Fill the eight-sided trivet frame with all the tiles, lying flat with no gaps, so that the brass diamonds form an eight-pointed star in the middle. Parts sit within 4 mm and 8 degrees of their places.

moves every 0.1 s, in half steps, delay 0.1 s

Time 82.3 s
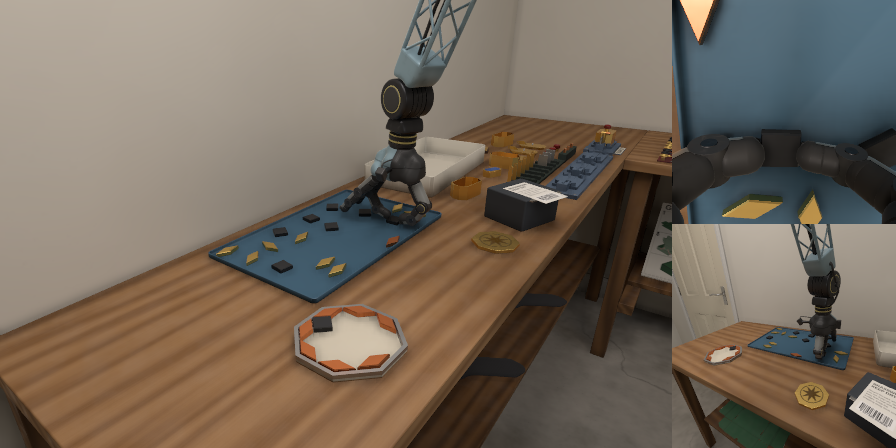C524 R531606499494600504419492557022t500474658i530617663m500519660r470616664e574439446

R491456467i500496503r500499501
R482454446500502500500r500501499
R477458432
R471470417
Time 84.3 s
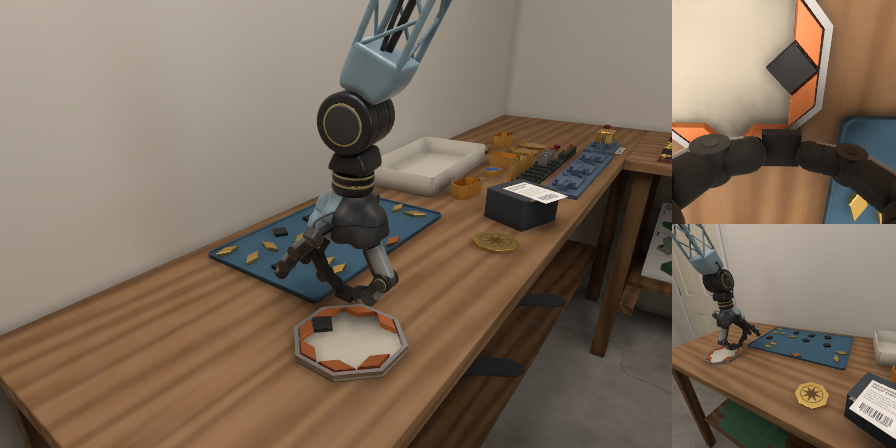C524 R500601406495600505422493562022t500475658i530613666m500519660r470613666e559433375

hold
R499502498
hold
R500500500500502500500
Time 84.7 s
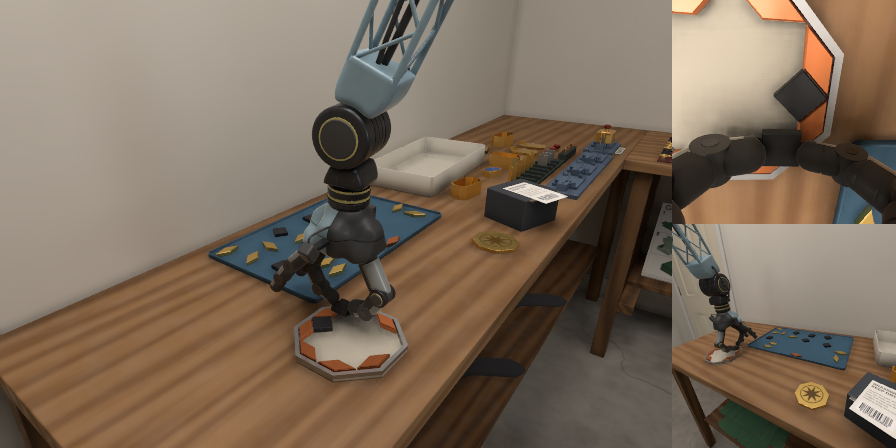C524 R500602404494600505422493562022t500475658i530613666m500519660r470613666e558434375

hold
hold
R502502499500496500500
R502506496500494500500
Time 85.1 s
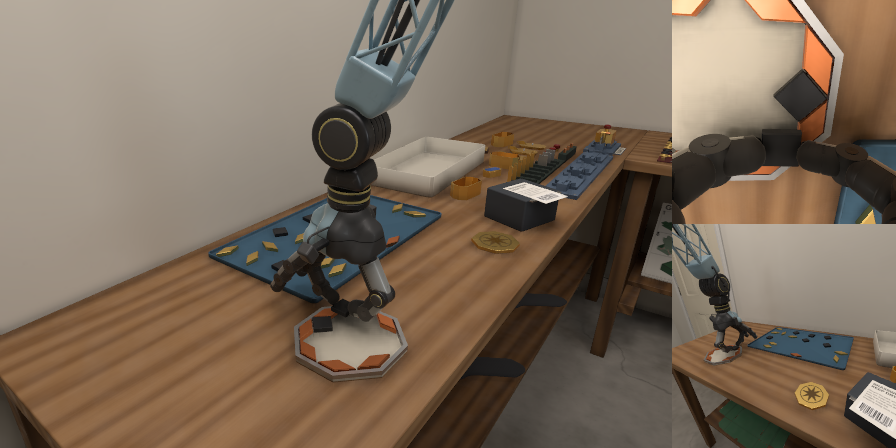C524 R500602404495600505422493562022t500475658i530613666m500519660r470613666e558434374

R502510496
R500510497
R500510500
R500510500
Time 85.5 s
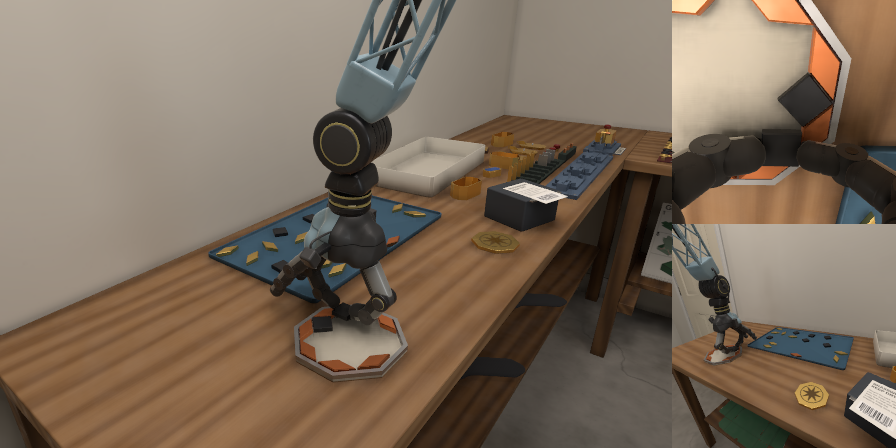C524 R500604403494600505421493560022t500475658i530613666m500519660r470613666e557435375

R500508500
R500506500
R501502502
R501500504500502500500
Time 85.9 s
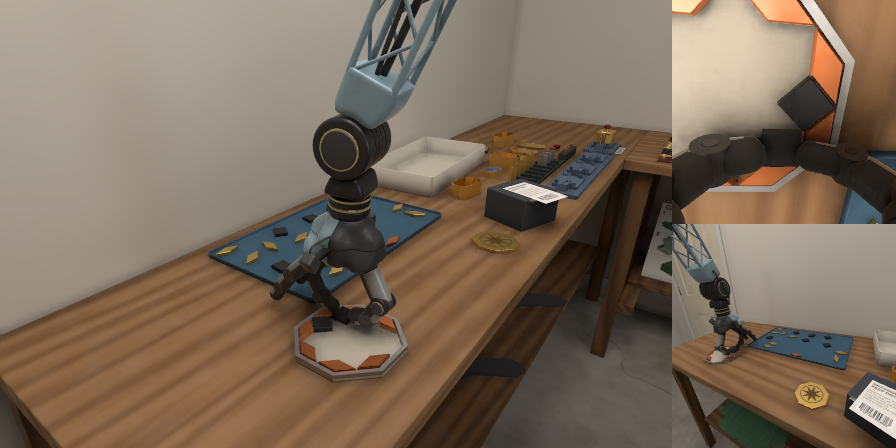C524 R500606403494600505421493560022t500475658i530613666m500519660r470613666e556437375

hold
hold
R500500500
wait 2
R500500500498500501500t500501499m500498499
